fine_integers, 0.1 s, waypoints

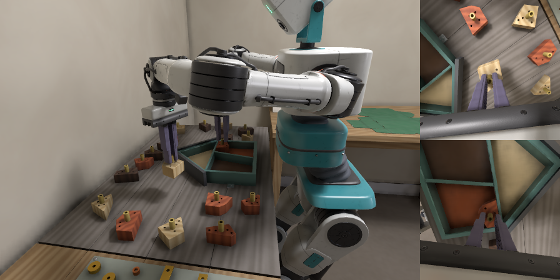R 350 -117 75, -1 0 -100, 94 -35 -1, 23. L 469 195 135, 0 0 -100, 50 86 0, 13. Base. Camera 235 804 452, 17 -91 -38, -99 -16 -4
34994,-11722,7491,-25765,-17915,65,2269,46912,19513,13516,8198,30299,-18,1283,0,0,0

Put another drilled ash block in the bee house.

35283,-11966,9145,-25765,-17911,65,2269,46570,17752,13504,11054,29351,-52,0,-9,9,-1
